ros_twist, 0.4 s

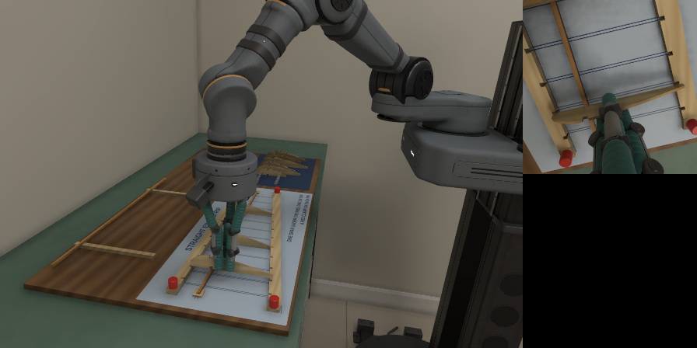R 496 380 844, 0 0 -100, -87 -50 0, 8. Base. Camera 331 941 1224, 18 -92 -34, -98 -20 4

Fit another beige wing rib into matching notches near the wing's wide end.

twist: {linear: {x: 0.006, y: -0.002, z: -0.013}, angular: {x: 0.00, y: 0.00, z: 0.00}}
gripper: {position: 0.007}
cmd_vel: {linear: {x: 0.000, y: 0.000}, angular: {z: 0.000}}
